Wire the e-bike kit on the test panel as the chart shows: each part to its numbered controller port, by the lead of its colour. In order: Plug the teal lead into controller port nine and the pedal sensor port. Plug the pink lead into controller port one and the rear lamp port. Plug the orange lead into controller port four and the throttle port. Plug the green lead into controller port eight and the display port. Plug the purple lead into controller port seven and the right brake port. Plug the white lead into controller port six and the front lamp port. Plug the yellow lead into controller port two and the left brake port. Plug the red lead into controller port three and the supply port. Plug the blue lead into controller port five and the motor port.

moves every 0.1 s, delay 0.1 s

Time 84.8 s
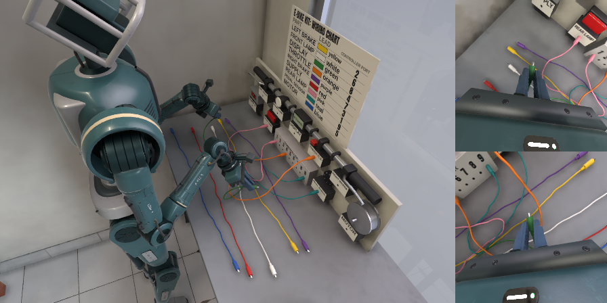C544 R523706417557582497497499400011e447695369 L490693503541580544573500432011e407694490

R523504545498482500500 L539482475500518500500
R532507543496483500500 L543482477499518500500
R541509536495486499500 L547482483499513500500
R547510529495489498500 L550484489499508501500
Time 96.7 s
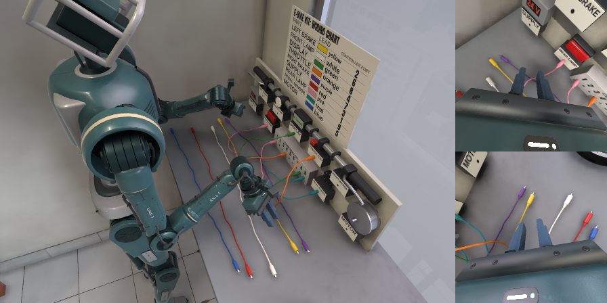C544 R538704378549582469447500415023e453694364 L510695509532576556587500450023e428686499

R509499489500512500500 L492513515502481500500
R512499491499512500500 L493514514501481500500
R514498492499512499500 L493517515500481500500
R517496495499512499500 L494518515499482500500
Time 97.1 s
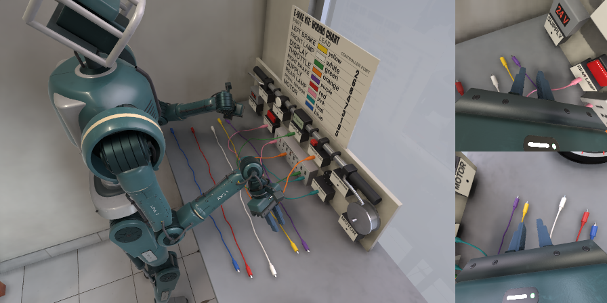C544 R541704374543582462434500425023e458694368 L507700515518574564596501472023e429687497

R520495499499512499500e526493511 L495517514497482500500
R523495502499512499500 L495516511495482500500
R524497504499512500500 L495513508495483500500
R523501504500512500500 L495510507495483499500
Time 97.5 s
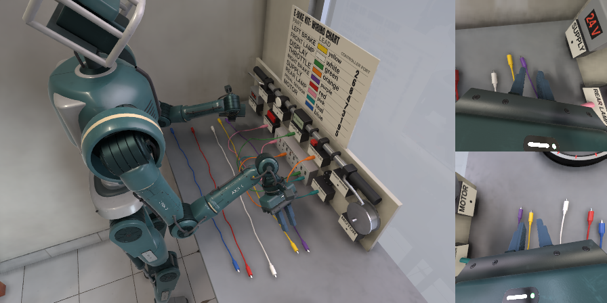C544 R550703372536581453420500439023e468691373 L504708522499577564600500502023e433686494

R521506503500512500500 L496509506496482499500
R517515501501511500500 L496509506497482499500
R514522499501510500500 L496509506498482499500
R510524498501507500500 L496509507498482499500
